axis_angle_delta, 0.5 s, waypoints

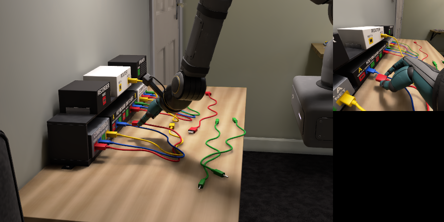R 545 -97 813, 71 -4 -71, -5 -100 1, 8, tips 13 25 104, 13 52 106, 6 38 52. Base. Camera 283 1009 1165, 17 -95 -28, -98 -17 -1

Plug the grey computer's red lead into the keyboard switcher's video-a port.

position: 3.4 0.2 -1.3; rotation: -0.05 -0.20 0.98 1.6; gripper: 0.0; thumb: 0.1 0.8 -0.2; index: 0.1 -0.8 -0.2; middle: 0.0 0.0 0.0
base: 0.0 0.0 0.0
